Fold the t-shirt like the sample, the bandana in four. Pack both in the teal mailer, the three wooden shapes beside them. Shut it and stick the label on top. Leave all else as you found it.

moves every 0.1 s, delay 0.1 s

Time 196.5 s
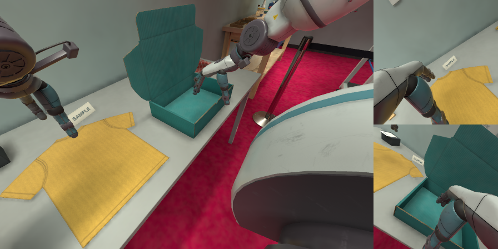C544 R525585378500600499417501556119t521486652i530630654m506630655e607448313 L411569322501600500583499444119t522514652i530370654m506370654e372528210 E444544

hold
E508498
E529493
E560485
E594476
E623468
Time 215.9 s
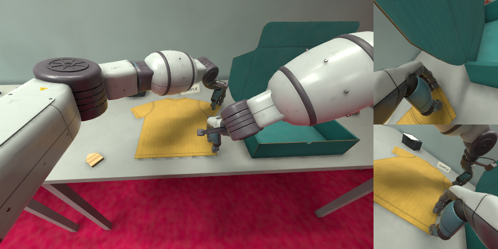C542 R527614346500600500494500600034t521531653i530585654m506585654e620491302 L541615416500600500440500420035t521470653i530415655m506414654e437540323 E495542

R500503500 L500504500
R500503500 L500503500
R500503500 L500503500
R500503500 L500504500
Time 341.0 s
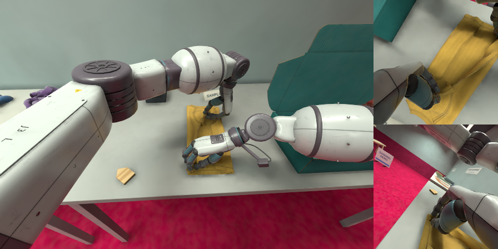C542 R507616322467594499406467499007t522545652i530573654m506573654e650542286 L526610390435571527435430528009t521457653i530427654m506427655e455541324 E495542

R497498500500500483500t500491501i500501500m500502500 L501498501t500501500i500499500m500499500
R498498500500500482500t500489501i500504500m500505500e477467526 L503497502500500499500t500503500i500496500m500496500
R498497501501500482500t500493501m500502500 L506496502499500498500t500505500i500495500m500495500
R497497501501500483500t500497500i500506500m500505500 L507495502498500495500
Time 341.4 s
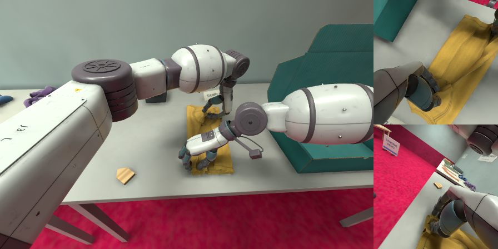C542 R507615321491600499400491499023t521534654i530577654m506577654e641530296 L527609391436572527434430528017t521461653i530423654m506423655e456541324 E495542

R497497500500500483500t500503499i500503500m500502500 L506493502497500492500
R497497500500500483500t500500499i500505500m500505500e469474524 L503491502496500489500
R498497500501499485500t500496500i500507500m500507500 L501489502495500488500
R503498500501499490500 L498488502495500487500
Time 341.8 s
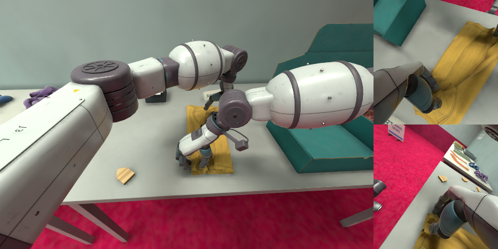C542 R507614322514599500401514498028t521533653i530582654m506582654e629520305 L529607391445580523426440531026t521465654i530419655m506419655e453542324 E495542

R509499499500500495500 L497490501495500486500
R513499500 L495491502495500486500
R514500500e510498491 L494492502494500487500
R515500501 L492493502494500487500
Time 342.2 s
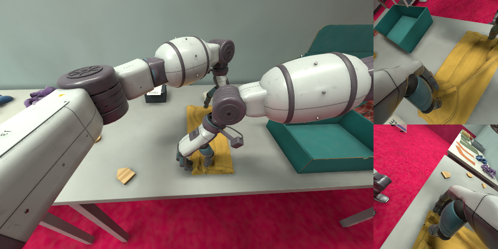C542 R511614322521598500402521498038t521529653i530587654m506587654e631519303 L529603392462591517416458535026t521465654i530419655m506419655e444546324 E495542

R515500501 L492495501494500488500
R515500501500500499500 L494497501496500492500e488505498
R515500500 Le495499499
R516500501
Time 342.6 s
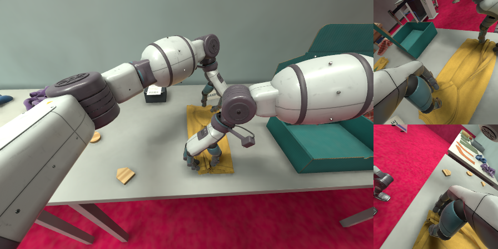C542 R517614322521598500402521498038t521529653i530587654m506587654e636519299 L527601392475596510411473537026t521465654i530419655m506419655e439548323 E495542

R517500501
R516500501
R515500501
R514500501
